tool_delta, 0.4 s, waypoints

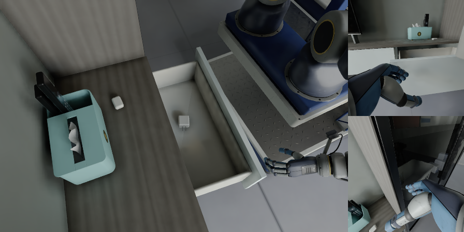R -80 239 616, -43 65 -62, -71 19 68, 81, tips 13 -10 103, 18 89 104, 3 90 105, -11 90 102. L 322 700 223, -46 66 59, 83 10 54, 54, tips 12 -6 105, 17 -73 106, 3 -72 105, -11 -73 102. Camera 1041, 0 88 47, 100 1 0

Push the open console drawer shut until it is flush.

R500501500500500500500 L501463513500500500501t500500500i500499500m500500500r500500500
